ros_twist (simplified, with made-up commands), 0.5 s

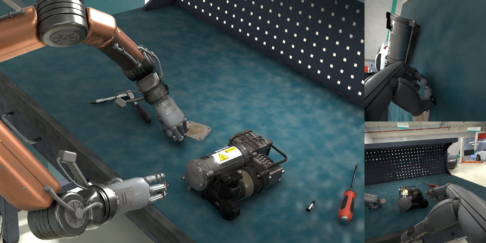R 503 -84 177, -4 86 -51, 97 15 18, 81, tips 13 -10 103, 18 89 104, 3 90 105, -11 90 102. L 557 317 6, 24 24 -94, -70 72 1, 2, tips 14 -28 90, 15 -48 92, 5 -37 59, -8 -34 53. Camera 591 -946 874, -1 84 -54, 99 8 9

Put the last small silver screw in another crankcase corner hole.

right_twist: {linear: {x: 0.000, y: 0.000, z: 0.000}, angular: {x: 0.00, y: 0.00, z: 0.00}}
right_gripper: {position: 0.081}
right_thumb: {thumb_x: 0.000, thumb_y: 0.000, thumb_z: 0.000}
right_index: {index_x: 0.000, index_y: 0.000, index_z: 0.000}
right_middle: {middle_x: 0.000, middle_y: 0.000, middle_z: 0.000}
right_ring: {ring_x: 0.000, ring_y: 0.000, ring_z: 0.000}
left_twist: {linear: {x: -0.001, y: 0.001, z: 0.031}, angular: {x: 0.00, y: 0.00, z: 0.00}}
left_gripper: {position: 0.000}
left_thumb: {thumb_x: 0.000, thumb_y: 0.000, thumb_z: 0.000}
left_index: {index_x: 0.000, index_y: 0.002, index_z: -0.001}
left_middle: {middle_x: 0.000, middle_y: 0.000, middle_z: 0.000}
left_ring: {ring_x: 0.000, ring_y: 0.000, ring_z: 0.000}
